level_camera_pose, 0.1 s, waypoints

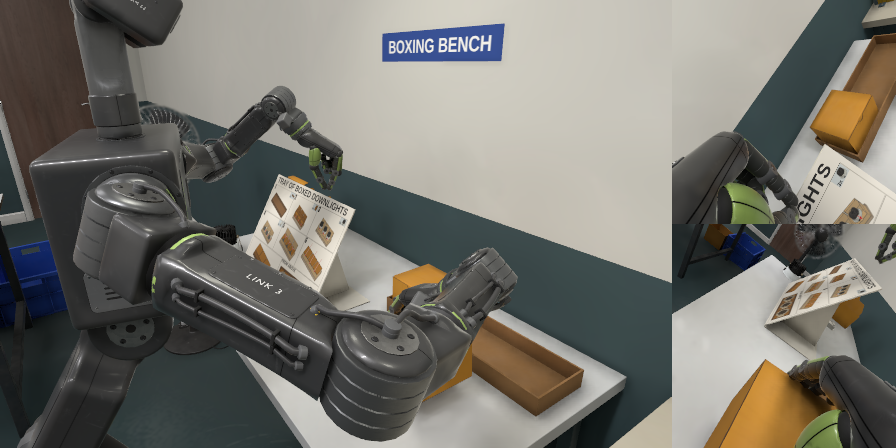R 121 479 673, -8 99 12, -49 -15 86, 96, tips 15 -17 120, 21 110 122, 4 107 125, -12 109 121, -28 102 103. L -31 301 1061, 0 100 0, -100 0 -3, 0, tips 14 -40 123, 18 -51 125, 7 -43 68, -10 -41 60, -22 -40 55. Base. Camera 613, -1 36 93, 100 3 0
R530620418492599512451485586096t500500500i500500500m500500500r500500500l500500500 L492575515500600500400500497000t500500500i500500500m500500500r500500500l500500500 B500500500

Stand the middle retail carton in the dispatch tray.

R545609434498599517504483599096t497519504i499474506m501484501r500488503l500501500 L492575515500600499400500497000t502497500i500503500m500500501r500500501 B500501500
